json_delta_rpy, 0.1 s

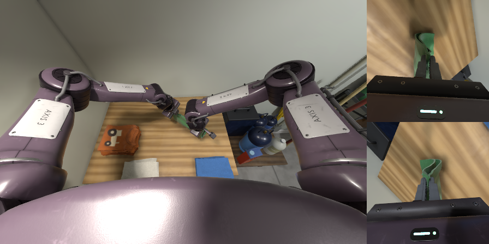R 481 -110 584, 33 -25 -91, -72 56 -41, 5. L 601 47 583, 33 -25 -91, 73 -55 41, 6. Base. Head 0 58. Camera 127 0 1235, 53 0 -85, 0 -100 0

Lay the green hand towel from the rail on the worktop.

{"right": {"position": {"x": -10.1, "y": 7.9, "z": -8.9}, "rotation": {"roll": -0.6, "pitch": -0.8, "yaw": 0.1}, "grip": 0.00}, "left": {"position": {"x": -9.9, "y": 8.1, "z": -8.9}, "rotation": {"roll": -0.7, "pitch": -0.9, "yaw": -0.2}}}
